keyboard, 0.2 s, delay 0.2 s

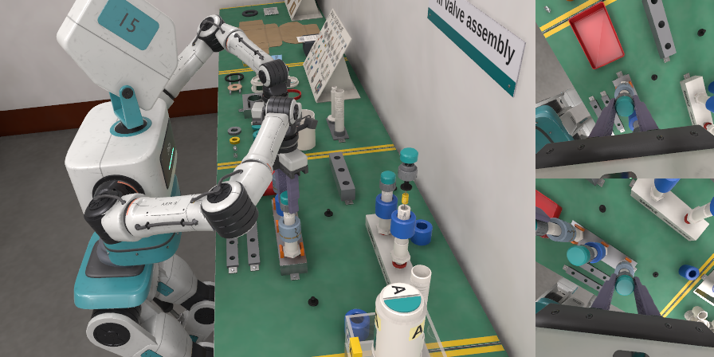R -14 780 1004, 0 100 0, 49 0 -87, 39. L -29 780 1214, 0 100 0, 98 0 -19, 39. Base. Camera 994, -5 57 82, 100 8 0

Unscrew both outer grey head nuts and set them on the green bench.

R> r19 x8 L> r19 x8
